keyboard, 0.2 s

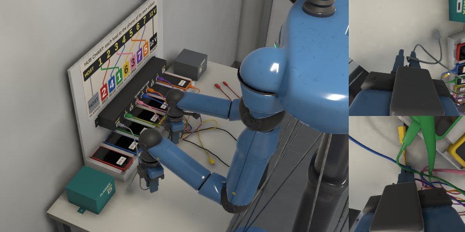R 12 1311 1333, 0 100 0, -31 0 95, 3. L -68 1224 1016, 0 100 0, -49 0 87, 19. Base. Camera 2106, 1 66 75, 100 -1 0

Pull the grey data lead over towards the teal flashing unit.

R> s1 z2 L> f1 x3
